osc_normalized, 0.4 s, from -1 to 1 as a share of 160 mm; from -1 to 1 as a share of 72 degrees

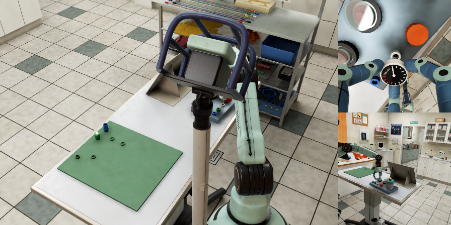R 616 -116 110, -1 -1 -100, -68 -74 1, 34, tips 0 -26 146, 21 12 146, -22 12 146. Base. Camera -760 457 1225, 75 -16 -64, -20 -98 0

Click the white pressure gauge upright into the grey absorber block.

[-0.005, -0.004, -0.007, 0.000, 0.000, 0.000, 0.73, 0.000, 0.010, -0.007, 0.000, 0.005, 0.006, 0.000, 0.000, 0.000, 0.002, -0.001, 0.000]
